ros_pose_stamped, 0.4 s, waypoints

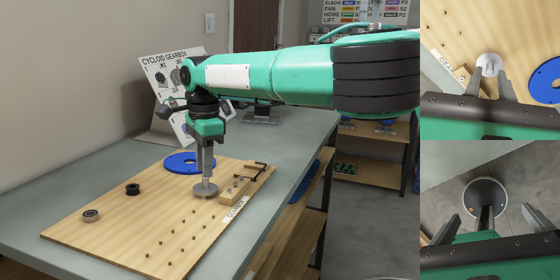R 347 -137 377, 0 1 -100, 0 -100 -1, 110. L 452 549 71, -1 -1 -100, 86 -50 -1, 28. Base. Camera -23 1126 403, 59 -74 -33, -78 -62 0
right_pose: {position: {x: 0.3469, y: -0.1373, z: 0.3774}, orientation: {x: -1.000, y: 0.000, z: 0.001, w: 0.005}}
right_gripper: {position: 0.1100}
left_pose: {position: {x: 0.4525, y: 0.5493, z: 0.0713}, orientation: {x: -0.867, y: -0.499, z: 0.005, w: 0.000}}
left_gripper: {position: 0.0281}
base: {forward: 0.0000, left: 0.0000, turn_left: 0.000}

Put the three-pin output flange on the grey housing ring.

right_pose: {position: {x: 0.3465, y: -0.1373, z: 0.3775}, orientation: {x: -1.000, y: 0.000, z: 0.001, w: 0.005}}
left_pose: {position: {x: 0.4505, y: 0.5475, z: 0.0417}, orientation: {x: -0.869, y: -0.495, z: 0.001, w: 0.001}}
